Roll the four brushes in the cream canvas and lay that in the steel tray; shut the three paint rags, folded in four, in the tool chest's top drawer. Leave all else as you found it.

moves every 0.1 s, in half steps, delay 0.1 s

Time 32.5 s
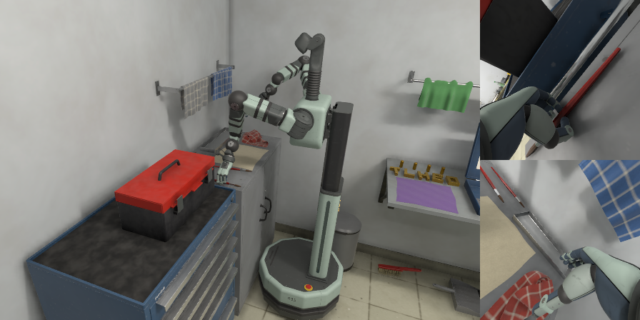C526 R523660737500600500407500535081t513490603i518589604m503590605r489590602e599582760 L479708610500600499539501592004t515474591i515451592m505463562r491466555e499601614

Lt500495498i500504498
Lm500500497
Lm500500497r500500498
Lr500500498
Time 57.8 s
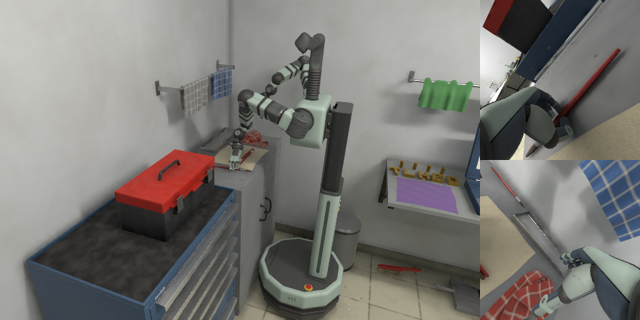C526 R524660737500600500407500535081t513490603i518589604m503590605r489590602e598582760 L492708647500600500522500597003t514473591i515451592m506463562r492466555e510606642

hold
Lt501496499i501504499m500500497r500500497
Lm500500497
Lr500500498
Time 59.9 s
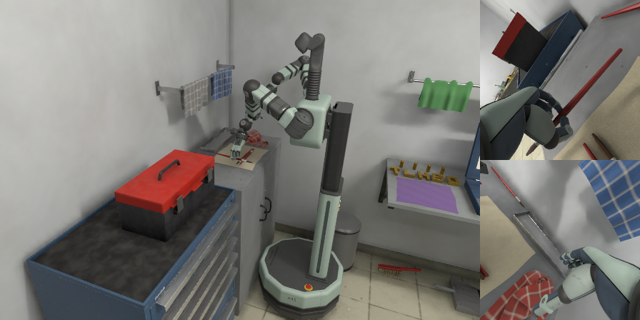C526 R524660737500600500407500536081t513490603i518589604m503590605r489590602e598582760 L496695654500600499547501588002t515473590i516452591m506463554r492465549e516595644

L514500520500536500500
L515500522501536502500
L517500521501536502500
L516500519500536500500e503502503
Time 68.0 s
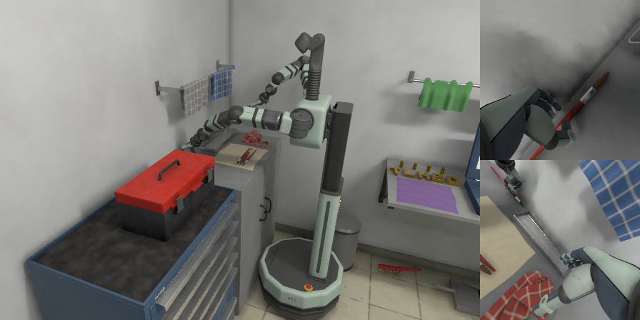C526 R524660737500600500407500535081t513490603i518589604m503590605r489590602e599582760 L426704676491600503593509465013t514479591i514443591m506464562r492466555e497622624

L497514499498500494500i500498500
L497516499498500494500
L497514497498498494500
L497512499i499496500
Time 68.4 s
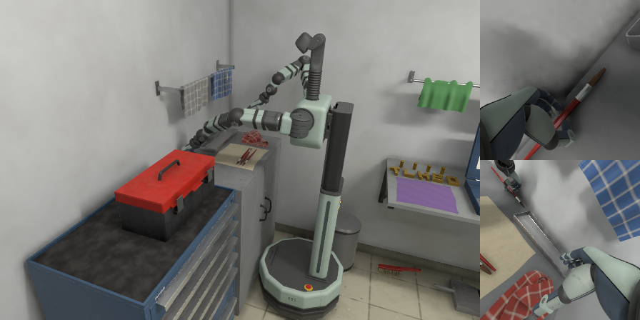C526 R524660737499600500407499535081t513490603i518589604m503590605r489590602e598582760 L426707676495600502593505465012t514479591i514444592m506464562r492466555e498626626

L497508499
hold
L495504498i499495500
hold
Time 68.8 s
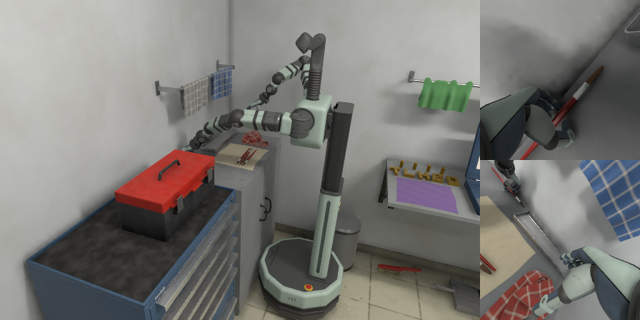C526 R524660737499600500407499535081t513490603i518589604m503590605r489590602e598582760 L426708676495600501594505465012t514479590i514444592m506464562r492466555e498627627

hold
Li499497500
Lt500496500i500503500
Lt501495500i501504500
Li501504500
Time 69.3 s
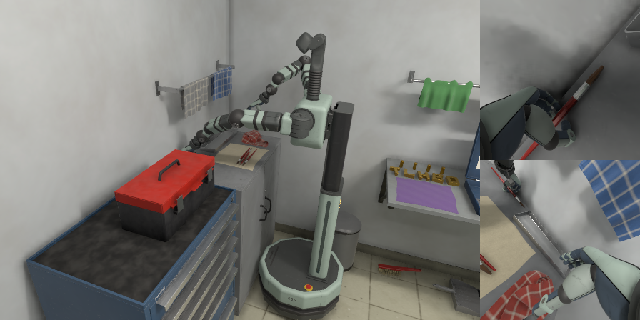C526 R524660737499600500407499535081t513490603i518589604m503590605r489590602e598582760 L426708676495600502594505465009t514477590i515446591m506464562r492466555e498627627

Li500504501
Lt500498501i500504501
Lt500503501i500502501
Lt500500499i500501499
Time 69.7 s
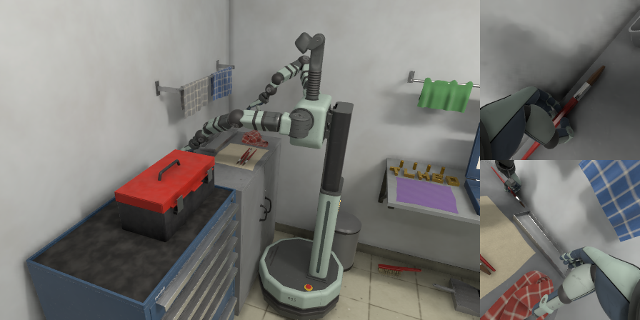C526 R523660737500600500407500536081t513490603i518589604m503590605r489590602e598582760 L425708677496600501594504465004t514475590i515452592m506464562r492466555e498627627

Lt500497498i500502498m500500498r500500498
Lm500500497
Lt500496499i500503499r500500497
Lt500497500m500500497
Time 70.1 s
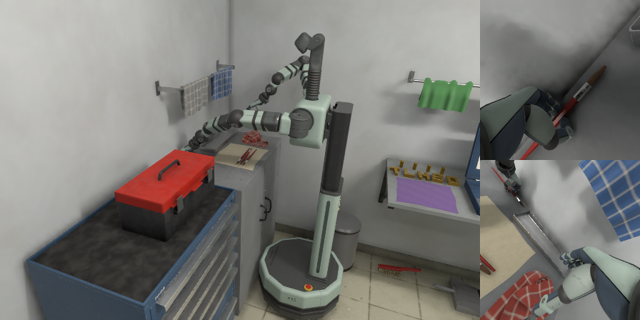C526 R523660737500600500407500536081t513490603i518589604m503590605r489590602e599582760 L425708677496600501594504465003t515474589i515452591m506464560r492466554e498627627

Lm500500497r500500498
Lr500500498
L505500496m500500497r500500498
L505496496
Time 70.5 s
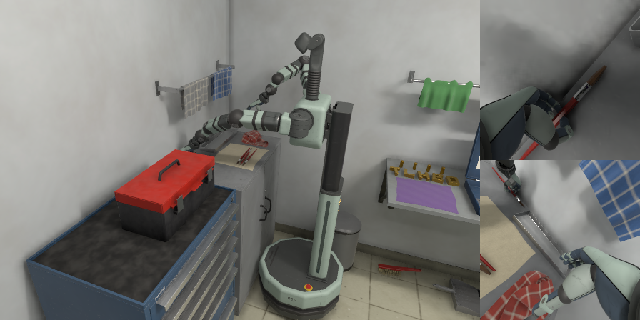C526 R524660737500600500407500536081t513490603i518589604m503590605r489590602e599582760 L425708677496600501594504465003t514474590i515452591m506464557r492466551e498627627

L504490494m500499498r500499498
L504482494t501496499i501505499
L505478496
L506478498
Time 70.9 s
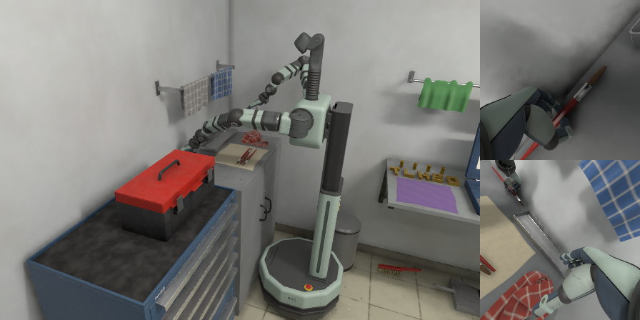C526 R523660737500600500407500535081t513490603i518589604m503590605r489590602e599582760 L426706676497600501594503465003t514474590i515452591m506463554r492466549e498625626

L510478498r500499499
L516476498
L525472499
L534468499
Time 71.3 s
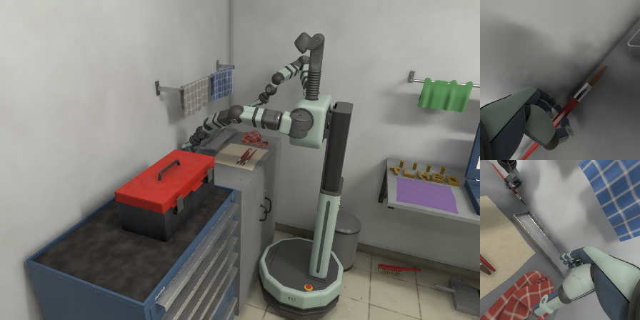C526 R523660737500600500407500535081t513490603i518589604m503590605r489590602e599582760 L427702676497600501594504465003t515474590i516452592m506463554r492465548e498620625

L548468502
L558474505e503462481
L569482507e502470484
L579492510499500498500
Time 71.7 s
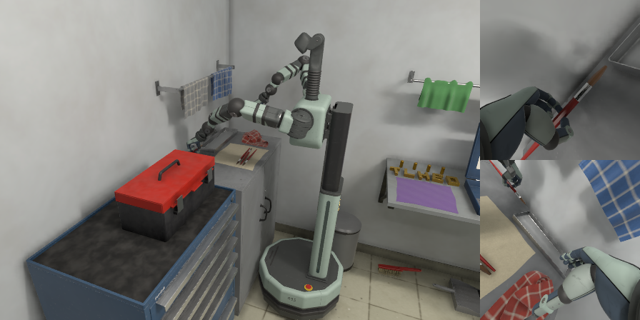C526 R524660737500600500407500535081t513490603i518589604m503590605r489590602e599582760 L437696677496600501594504465003t515474590i516452592m506463554r492465548e498611621

L586498511
L589500512
L591498512499500498500
L591500512
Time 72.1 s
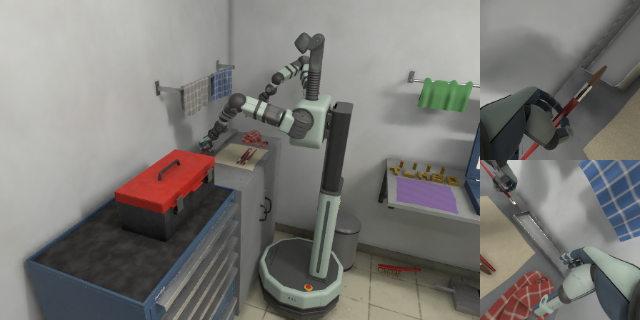C526 R523660737500600500407500535081t513490603i518589604m503590605r489590602e599582760 L454695680497600501594503465003t515474590i516452592m506463554r492465548e499605620

L589500512
L591500512499502498500
L591500512
L589500512499500498500
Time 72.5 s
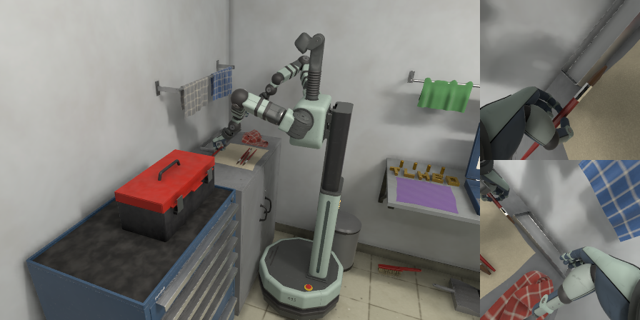C526 R524660737500600500407500535081t513490603i518589604m503590605r489590602e599582760 L474695684498600500594502465003t515474590i516452592m506463554r492465548e502601625

L589500512
L591500512e521502543
L589500512499500498500
L588502510
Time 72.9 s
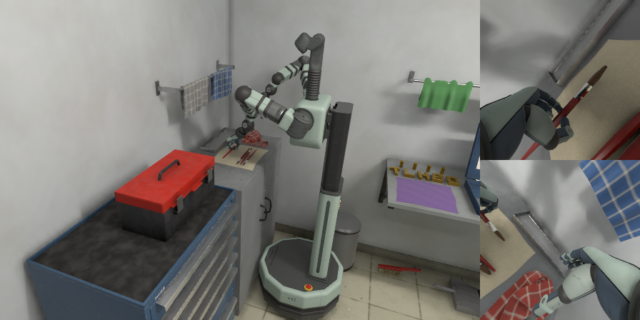C526 R524660737500600500407500535081t513490603i518589604m503590605r489590602e599582760 L493695687499600500594501465003t515474590i516452592m506463554r492465548e507600634

L579506510
L566512509
L549520504
L533524502
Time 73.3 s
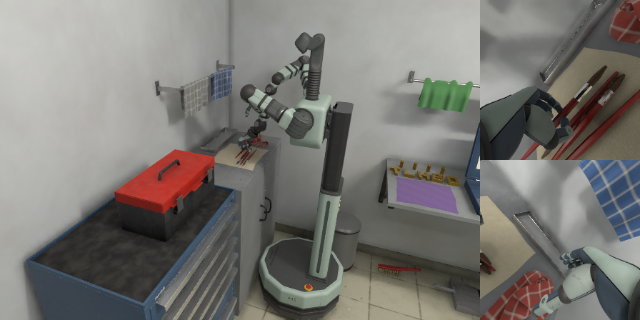C526 R524660737500600500407500536081t513490603i518589604m503590605r489590602e598582760 L510697690499600500594500465003t515474590i516452592m506463554r492465548e513601644

L518524502
L510522498
L506516498
L501510497
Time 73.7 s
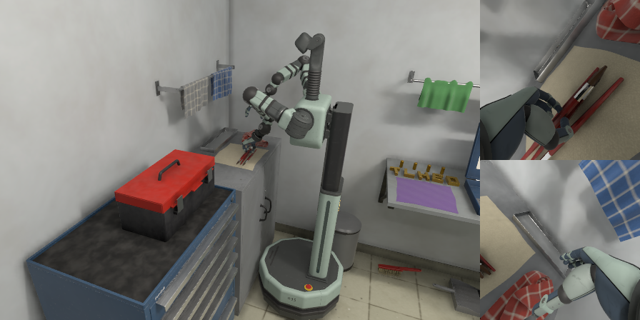C526 R523660737500600500407500536081t513490603i518589604m503590605r489590602e598582759 L515703691500600500594500465003t515474590i516452592m506463554r492465548e516605650

L501506497
hold
hold
hold
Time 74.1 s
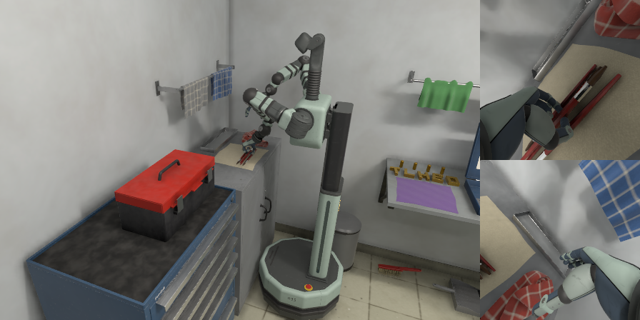C526 R524660737500600500407500535081t513490603i518589604m503590605r489590602e598582760 L515704691500600500594500465003t515474590i516452592m506463554r492465548e516606650

Lt500498499i500502499
Lt500501500i500499500
hold
Lt500501500
Lt500501500i500499500
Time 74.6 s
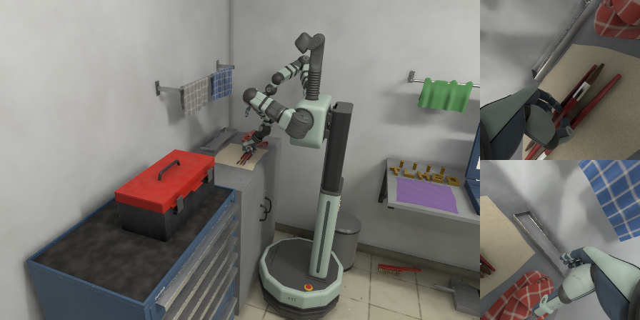C526 R524660737500600500407500535081t513490603i518589604m503590605r489590602e598582760 L515704691500600500594500465005t515475590i516451592m506463554r492465548e516606650

Lt500502500i500498500
Lt499506500i499493500m500500501r500500501
Li499492499m500501504r500501504
Lt500503500m500501506r500502505
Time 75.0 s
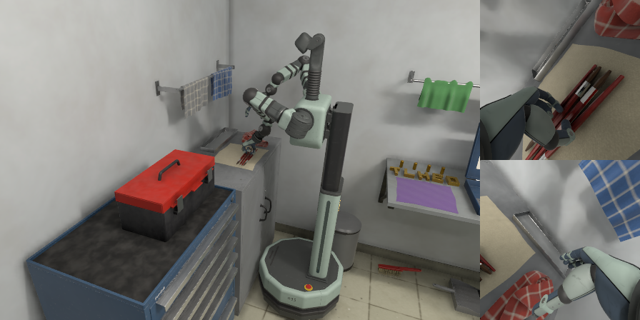C526 R524660737500600500407500536081t513490603i518589604m503590605r489590602e598582760 L515704691500600500594500465013t514480590i515445592m506463555r492465549e516606650

Lt500499500m500500505r500501505
Lm500500504r500500504
hold
hold
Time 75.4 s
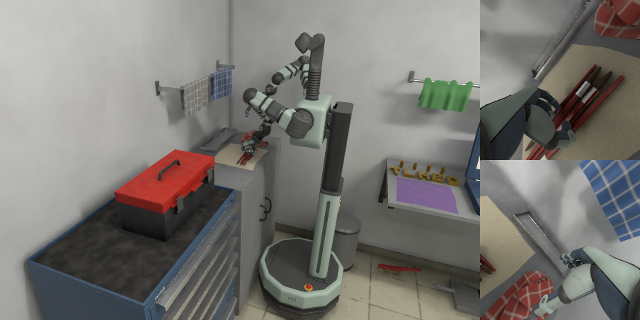C526 R524660737500600500407500535081t513490603i518589604m503590605r489590602e598582760 L515704691500600500594500465014t514480590i515442591m506464561r492466554e516606650

hold
L501494497m500500501
L501486497
L500478496
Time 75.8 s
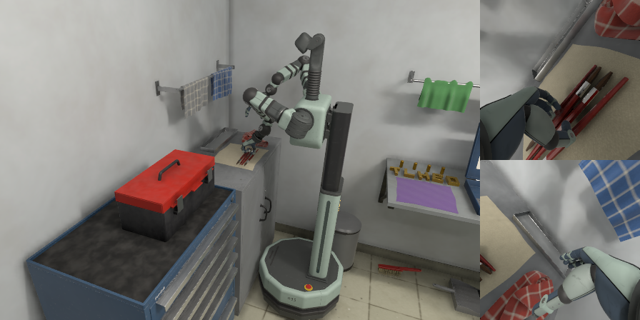C526 R523660737500600500407500535081t513490603i518589604m503590605r489590602e598582760 L515703691500600500594500465013t514479590i515442591m506464562r492466555e516606650

L501474491
L503470480
L504468466
L502466452
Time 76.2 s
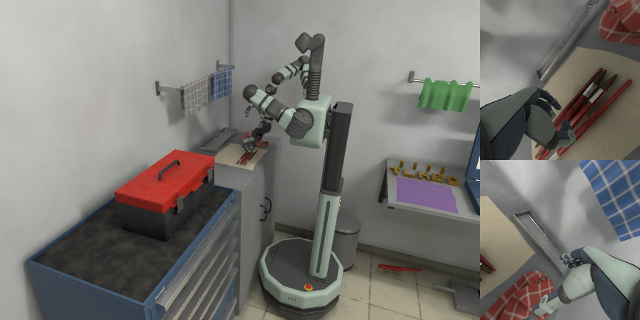C526 R524660737500600500407500535081t513490603i518589604m503590605r489590602e598582760 L515697687500600500594500465013t514479590i515442591m506464562r492466555e515600646

L503468443e499454470
L504474451e506458476
L505480464
L503488480
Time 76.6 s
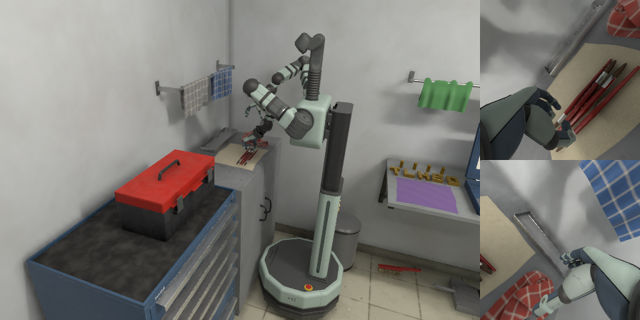C526 R524660737500600500407500535081t513490603i518589604m503590605r489590602e598582759 L515692678500600500594500465013t514479590i515442591m506464562r492466555e516593642

hold
hold
hold
hold
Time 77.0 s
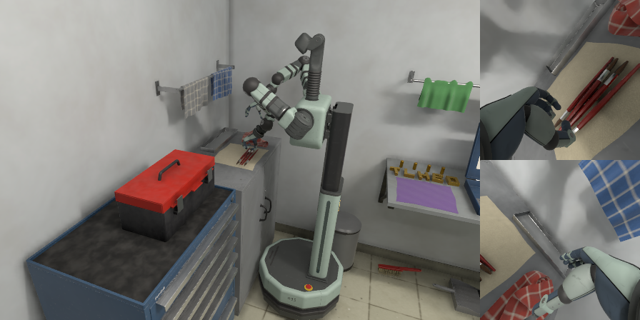C526 R523660737500600500407500536081t513490603i518589604m503590605r489590602e599582760 L515691677500600500594500465013t514479590i515442591m506464562r492466555e516591640

Lt501502504i499497505m499500504r500501501
Lt501510511i499487512m499497518r500502512
Lt501522513i501476512m498479535r499494532
Lt499525509i504477507m498459536r498463545
Lt499520502i504483501m499451523r498448534
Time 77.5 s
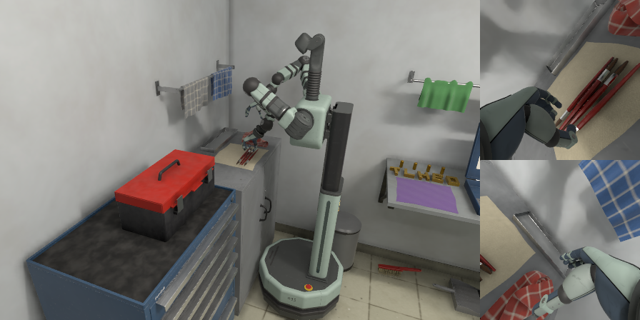C526 R524660737500600500407500535081t513490603i518589604m503590605r489590602e599582760 L515691677500600500594500465032t515489601i513428603m504460582r492468569e516591640

Lt498511499m500470508r499456514
Lt499506499m500483501r500478500
Lr500488498
hold
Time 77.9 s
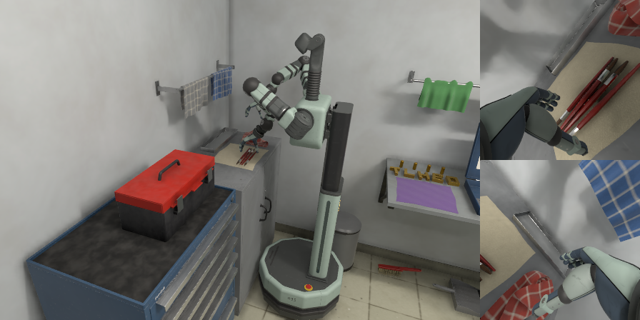C526 R524660737500600500407500535081t513490603i518589604m503590605r489590602e599582760 L515691677500600500594500465080t513510603i517411604m503415606r490417603e516591641

Li500502501r500497499
R503504492t500503501i500497501m500496500r500496500 L502500495t500496501i500506501m500503499r500505500
R508512486t500507501i500493501m500493500r500493500 L503500490t500493501i500509501m500507499r500509500
R514524475t500510501i500490501m500490500r500490500 L504502483t500490501i500510500m500510500r500511500
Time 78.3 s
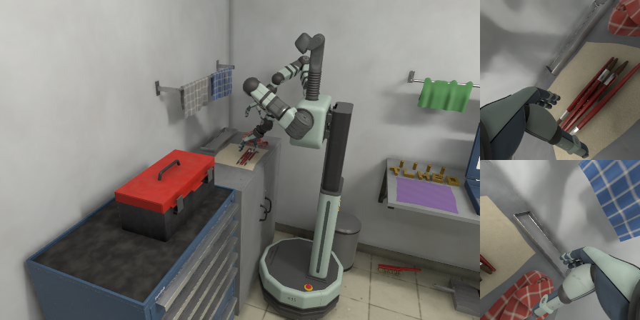C526 R524661736500600500407500536081t513491604i518587605m503587605r490587602e598582759 L516691676500600500594500465080t513509604i517416606m503413605r490414602e516591640

R517534467500502500500t500511500i500490500m500489500r500490500 L505504479t499490500i500507499m500511500r500511500
R515534466t500511500i500490500m500489500r500489500e461506500 L506504476t499489500i500507499m500511500r500511500
R508520477t500511500i500490500m500489500r500489500e471518509 L506504476500502500500t500489500i500508500m500511500r500511500
Rt500511500i500489500m500489500r500489500 L504504483t500489500i500510500m500511500r500510500
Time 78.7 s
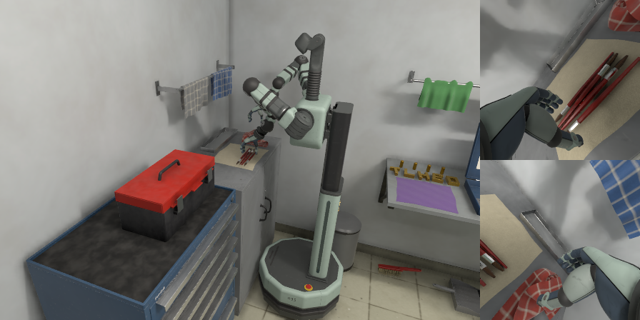C526 R527667731500600500407500536060t513503605i518575605m503576605r490576602e592582758 L516692673500600500594500465060t513497604i517425605m503425605r490427602e515591640

R504500499t500502500i500501500m500499500r500495500 L503502492t500498500i500501500m500501500r500503500
Rt501512499i500495500m500497500r500495500 Lt501489499i500506499m500502499r500503500
Rt500500499i500497500m500498500r500499500 Lt500499500i500502500m500502500
R500498496t500503500m500495500r500496500 Lt500497500i500505500m500505500r500502500
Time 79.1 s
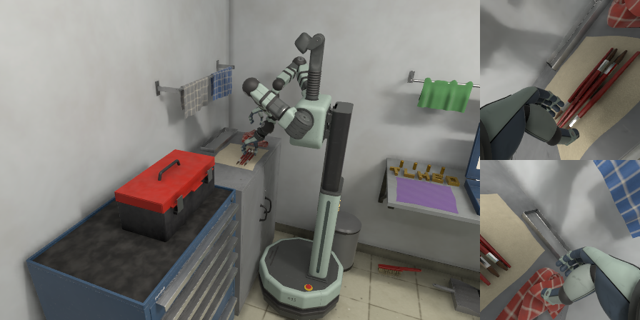C526 R527668731500600500407500536044t513512605i518569606m503569605r490567602e591584759 L517692671500600500593500464044t513488604i517432605m503432605r490434602e515592640

Rt500501500m500499500 Lt500499500m500504500
Rt501517497i500491498m500496499r500498500 Lt501486498i500508499r500501500
R500498496t499500500i500498500m500498500 Lt500499500i501501500m500501500
Rt500503500i500496500m500497500e496504501 Lt500494499i500504500m500502500
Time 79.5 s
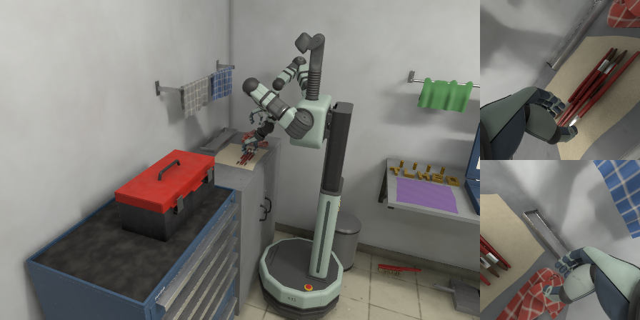C526 R527668730500600500407500536033t513519604i518563605m503565605r490563602e591583759 L517692671500600500593500464032t513482604i517438605m503437605r490436602e515592640

R502498495t499493501i500503500m500499500 Lt499505501i500497501m500501501
Ri500502500
R501498497i500502500
Rm500501500 B499501500
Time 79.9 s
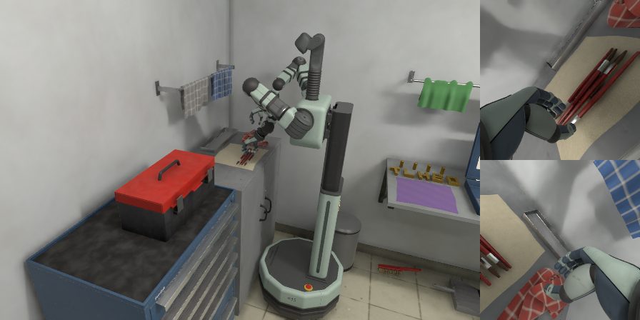C526 R527668730500600500407500536032t513518604i518562605m503562605r490563602e591584759 L517692671500600500593500464031t513482604i517438606m503438606r490437602e515592640

Lt500501500 B490505500
B476511501
B464516501
B461518501
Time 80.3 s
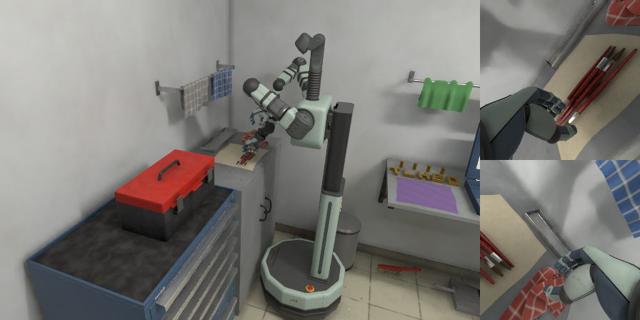C526 R529668728500600499407500536034t512516604i518562605m503563605r490563602e594583756 L519693669500600499593499464033t512484605i517437606m503438606r490437602e519591637

B466516501
B479509501
hold
hold
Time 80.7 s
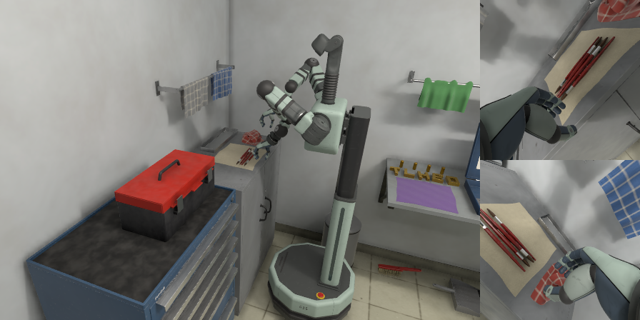C526 R543666713499600501407499536034t512516604i518562605m503563605r490563602e605584745 L533691654499600500593501464033t512484604i517437606m503438606r490437602e530592625

hold
hold
hold
hold
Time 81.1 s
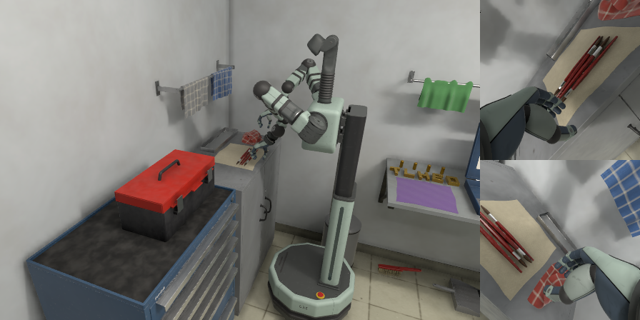C526 R540668717500600500407500536034t512516604i518562605m503563605r490563602e604584745 L530693657500600499593500464033t512484604i517437606m503438606r490437602e529592626

hold
hold
hold
hold
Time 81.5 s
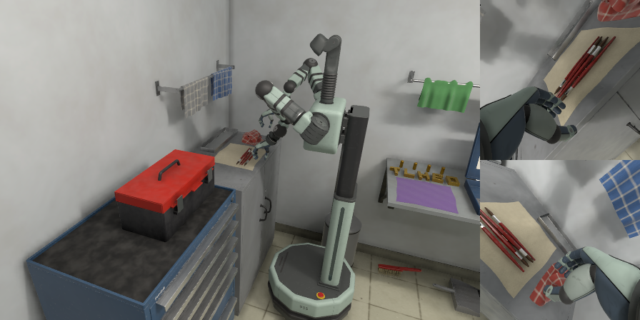C526 R541667715499600500407499536034t512516604i518562605m503563605r490563602e605584745 L531692656499600500593500464033t512484604i517437606m503438606r490437602e529592626

R501508491e486510503 L499500496
R501518485e472520506 L497502497
R496532480500502500500e454534509 L489508500
R494542479e445540507 L484512502
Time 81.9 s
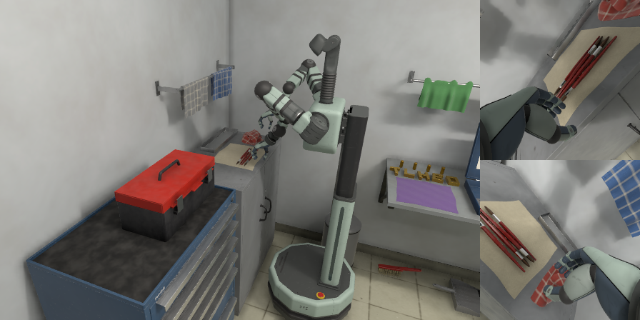C526 R540670715500600500407500536034t512516604i518562605m503563605r490563602e602586746 L530693657500600500593500464033t512484604i517437606m503438606r490437602e529592625

R493548477e443532496 L481512501
R495548476500502500500e441522486 L484510502
R499546475 L486510501
R499546477 L486510501
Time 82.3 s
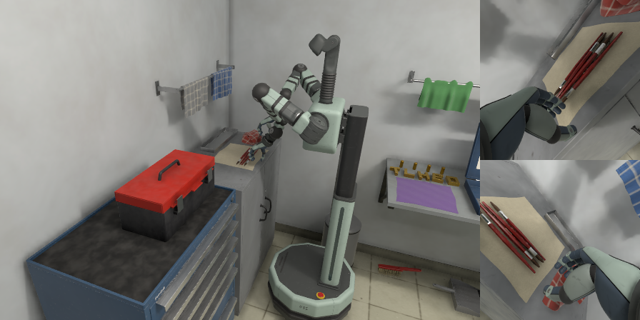C526 R539681710500600500407500538034t512516604i518562605m503563605r490563602e586593744 L526696658500600499593500464033t512484604i517437606m503438606r490437602e526595623

R497548482 L486510501
R497548486500502500500 L484510502
R500550489 L484510502502498499500
R501548491 L484510502
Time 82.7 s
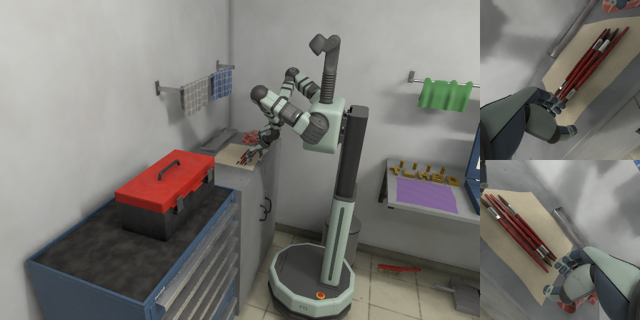C526 R538690707500600500408500538034t512516604i518562605m503563605r490563602e579597741 L522698658500600499593500464033t512484604i517437606m503438606r490437602e524597622

R502540493 L487508501
R502528495 L492504501
R502514495
L501500497
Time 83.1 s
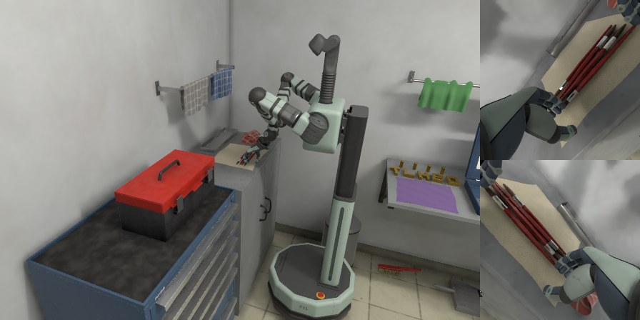C526 R538699706500600500408500538034t512516604i518562605m503563605r490563602e573604740 L519700659500600500594500465033t512484604i517437606m503438606r490437602e522598621

hold
hold
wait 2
R501502497 L504504499
R503508497 L503508497
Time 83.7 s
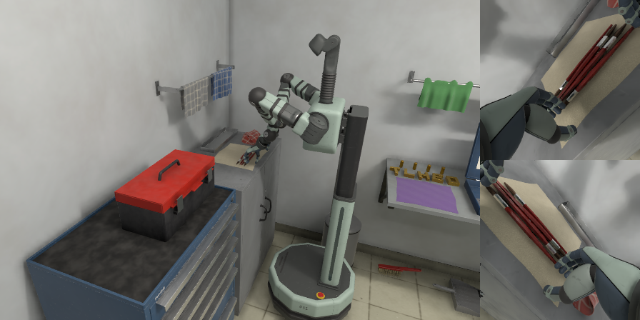C526 R538700706500600500408500538034t512516604i518562605m503563605r490563602e573604740 L519700659500600500594500465033t512484604i517437606m503438606r490437602e522598621

R503514497e498520505 L503514497
R503516497 L505516496
R503516497 L505516496
R503512497 L504512499
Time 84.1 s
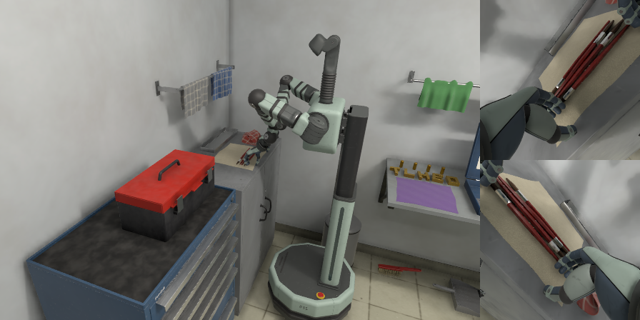C526 R538703706500600500408500538034t512516604i518562605m503563605r490563602e572608741 L520703659500600500594500465033t512484604i517437606m503438606r490437602e522601622

R503508497 L502508499
R503504497 L501504497
L503504497m500499500
hold
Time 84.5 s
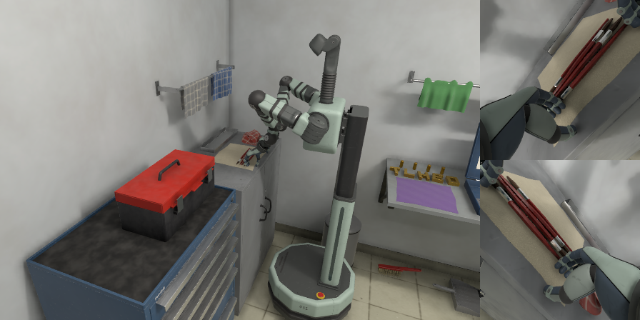C526 R538704706499600500408499538034t512516604i517563605m503563605r490563602e572609741 L520704659499600501594501465033t512484604i517438606m503438605r490437602e522602623

Rm500500501
Li501500499
Rm500500501
Ri500501501r500499500
R503504497t500503500i500497500m500497500r500496500 Lt500496500i500504500m500504500r500504500
Rt500504500i500495500m500495500r500495500 Lt500495500m500505500r500505500
Rt500504500i500495500r500495500 Lr500505500
